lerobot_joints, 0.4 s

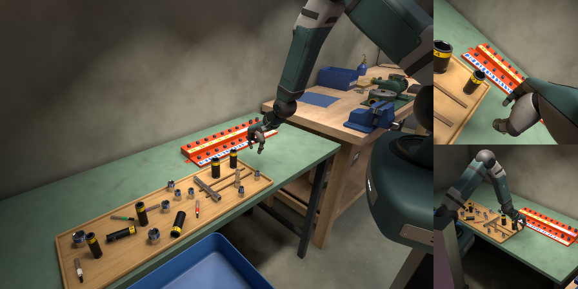R joints 28 44 122 -23 0, 511 -222 74, -1 0 -100, 88 -47 -1, 19, tips 15 23 124, 15 71 125, 6 43 74. Torso joints 758. Base. Camera 239 556 554, 44 -75 -49, -87 -49 -3
{"j1.pos": 28.0, "j2.pos": 44.2, "j3.pos": 121.6, "j4.pos": -22.6, "j5.pos": 0.0, "grip.pos": 20, "thumb_x.pos": 15.2, "thumb_y.pos": 23.3, "thumb_z.pos": 124.1, "index_x.pos": 15.3, "index_y.pos": 70.8, "index_z.pos": 125.4, "middle_x.pos": 6.4, "middle_y.pos": 43.4, "middle_z.pos": 74.4, "t1.pos": 758.2, "forward.pos": 0.0, "left.pos": 0.0, "turn_left.pos": 0.0}

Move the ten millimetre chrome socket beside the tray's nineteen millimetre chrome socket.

{"j1.pos": 28.0, "j2.pos": 45.8, "j3.pos": 121.0, "j4.pos": -23.6, "j5.pos": 0.0, "grip.pos": 20, "thumb_x.pos": 15.3, "thumb_y.pos": 23.1, "thumb_z.pos": 124.1, "index_x.pos": 15.0, "index_y.pos": 71.0, "index_z.pos": 125.6, "middle_x.pos": 6.3, "middle_y.pos": 43.4, "middle_z.pos": 74.5, "t1.pos": 758.2, "forward.pos": 0.0, "left.pos": 0.0, "turn_left.pos": 0.0}
